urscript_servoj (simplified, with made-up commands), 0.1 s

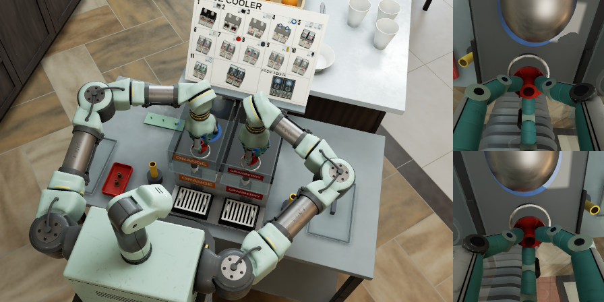R joints 92 39 -83 101 -128 121 -32, 501 -194 266, 0 0 -100, -60 -80 0, 16, tips 0 -15 146, 15 8 146, -14 8 147. L joints 101 8 -97 83 -111 104 -16, 509 -26 263, 0 0 -100, 54 -84 0, 17, tips 0 17 146, 14 -8 146, -14 -8 146. Torso joints 383. Base. Camera -309 -235 1512, 54 8 -84, 21 -98 4
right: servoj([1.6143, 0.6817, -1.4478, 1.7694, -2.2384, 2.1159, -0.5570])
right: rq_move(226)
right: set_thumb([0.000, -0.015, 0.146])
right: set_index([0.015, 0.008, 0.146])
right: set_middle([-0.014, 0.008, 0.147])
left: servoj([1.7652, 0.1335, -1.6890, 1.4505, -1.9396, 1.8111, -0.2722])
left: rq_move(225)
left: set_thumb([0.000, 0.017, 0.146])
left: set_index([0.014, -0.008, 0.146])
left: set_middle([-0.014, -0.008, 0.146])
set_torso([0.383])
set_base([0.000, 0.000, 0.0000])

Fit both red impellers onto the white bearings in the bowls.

right: servoj([1.5935, 0.6834, -1.4498, 1.7723, -2.2469, 2.0973, -0.5479])
right: rq_move(253)
right: set_thumb([0.000, -0.011, 0.144])
right: set_index([0.006, 0.004, 0.142])
right: set_middle([-0.007, 0.004, 0.143])
left: servoj([1.7467, 0.1358, -1.6944, 1.4567, -1.9497, 1.7958, -0.2614])
left: rq_move(253)
left: set_thumb([0.000, 0.012, 0.144])
left: set_index([0.008, -0.004, 0.143])
left: set_middle([-0.008, -0.005, 0.144])
set_base([0.000, 0.000, 0.0006])
